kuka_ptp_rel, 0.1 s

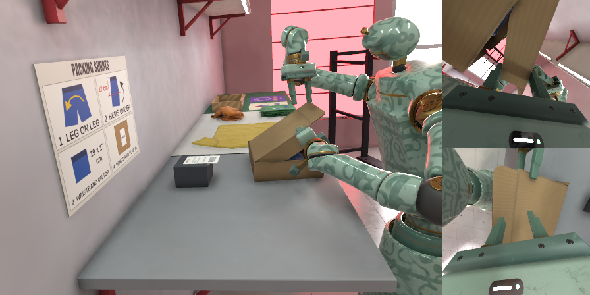R joints 121 21 -63 100 -114 132 -74, 455 -33 240, -8 23 -97, 91 41 2, 48. L joints 66 63 -58 127 -37 32 -145, 458 72 136, 8 -100 -1, 52 3 85, 55. Torso joints 148. Base. Camera 603 1116 435, 11 -95 -29, -99 -10 -7

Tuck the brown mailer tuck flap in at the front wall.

R: PTP_REL {A1 1.24, A2 -1.80, A3 -1.36, A4 -1.25, A5 -0.55, A6 1.06, A7 1.58}
L: PTP_REL {A1 -0.05, A2 0.03, A3 0.05, A4 0.01, A5 0.04, A6 0.03, A7 -0.06}
L: GRIP(50.9)
